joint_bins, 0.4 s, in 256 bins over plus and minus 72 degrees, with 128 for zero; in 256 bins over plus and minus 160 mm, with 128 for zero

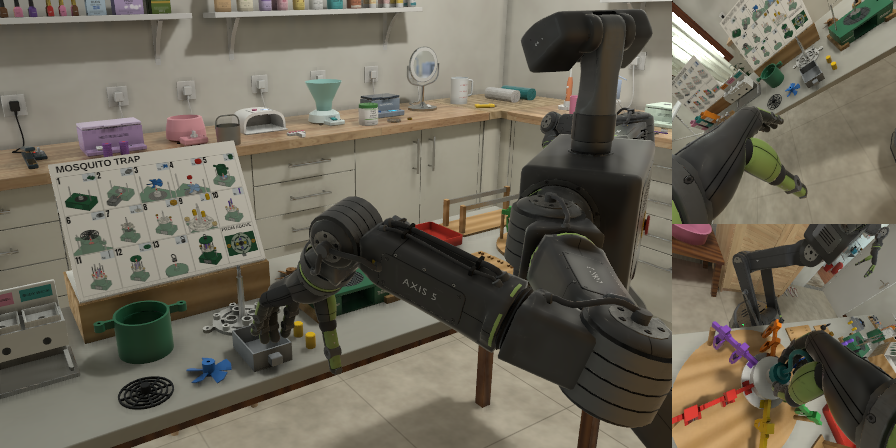R joints 74 101 -84 61 121 -112 -138, 173 -638 127, -1 0 -100, -19 98 0, 27, tips 15 26 124, 21 68 125, 4 68 125, -13 63 121, -28 65 110. L joints 94 117 -77 122 107 -69 -15, 287 451 220, 0 0 -100, -94 35 0, 96, tips 15 12 123, 21 -106 124, 4 -106 125, -13 -107 122, -28 -104 102. Torso joints 351. Base. Camera -113 1055 646, 47 -82 -33, -87 -49 -2

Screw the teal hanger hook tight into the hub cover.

129 148 120 143 152 166 182 32 129 133 126 129 125 127 128 126 127 128 128 128 128 128 128 128 128 128 128 128 128 128 255 128 128 128 128 128 128 128 128 128 128 128 128 128 128 128 128 128 128 128
